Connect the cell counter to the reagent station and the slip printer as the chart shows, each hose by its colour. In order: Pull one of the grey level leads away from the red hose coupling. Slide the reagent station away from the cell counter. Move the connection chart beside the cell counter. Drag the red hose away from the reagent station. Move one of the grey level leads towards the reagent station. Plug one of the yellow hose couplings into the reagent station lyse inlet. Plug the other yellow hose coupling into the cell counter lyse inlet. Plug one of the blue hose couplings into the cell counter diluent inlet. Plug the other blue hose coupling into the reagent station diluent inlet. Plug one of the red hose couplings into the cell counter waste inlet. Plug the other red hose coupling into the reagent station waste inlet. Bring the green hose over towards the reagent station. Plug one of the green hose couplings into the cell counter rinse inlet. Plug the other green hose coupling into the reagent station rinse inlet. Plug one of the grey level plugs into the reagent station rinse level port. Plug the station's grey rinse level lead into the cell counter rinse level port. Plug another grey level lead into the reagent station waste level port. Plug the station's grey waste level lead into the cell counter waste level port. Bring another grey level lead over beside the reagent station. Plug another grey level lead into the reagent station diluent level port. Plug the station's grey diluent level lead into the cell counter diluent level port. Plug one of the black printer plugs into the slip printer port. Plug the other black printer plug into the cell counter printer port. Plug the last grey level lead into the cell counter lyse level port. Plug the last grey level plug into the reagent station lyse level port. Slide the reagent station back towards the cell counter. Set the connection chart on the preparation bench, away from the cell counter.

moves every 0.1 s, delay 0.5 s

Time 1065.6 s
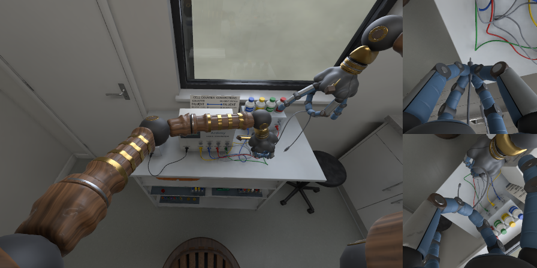C551 R609613369482598500502500600000t500493664i616500677m500510664r384500677e664538273 L581683366531595506455509589006t500513678i512500678m500487679r486501679e456609342 E500550

R516532505501501497500 L484500498508508508500
R514534505501501497500 L483501498508508508500
R514534504500500497500e499518511 L483501498508508508500
R511535504500500497500e498517512 L483501500509509508500
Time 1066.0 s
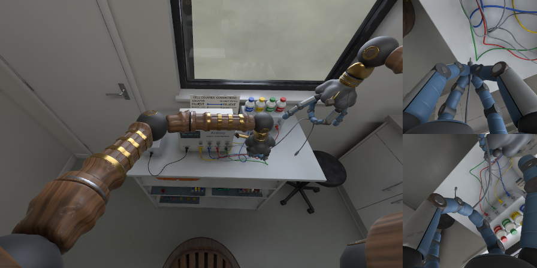C551 R619626372485599500502500600000t500493664i616500677m500510664r384500677e665545274 L573682366521597515467492594006t500513678i512500678m500487679r486501679e455603345 E500550

R508535504501500497500e499520509 L483501500509508508500
R504537501501500497500e498521511 L483502499508508508500
R501537500501500497500e497519512 L484502499508508508500
R495536499500500497500 L483503499508508508500
